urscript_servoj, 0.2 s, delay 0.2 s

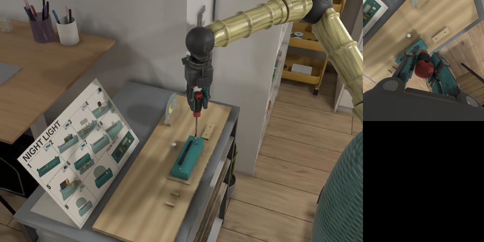R joints 126 30 76 102 -60 -89 -70, 666 -19 244, 2 -2 -100, -66 -75 1, 31. Torso joints 516. Camera 174 845 1026, 41 -63 -66, -84 -54 0
servoj([2.1944, 0.5178, 1.3250, 1.7877, -1.0557, -1.5595, -1.2207])
rq_move(184)
set_torso([0.516])

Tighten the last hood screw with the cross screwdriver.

servoj([2.1007, 0.5425, 1.4469, 1.8034, -1.1299, -1.6215, -2.0430])
rq_move(255)
set_torso([0.517])
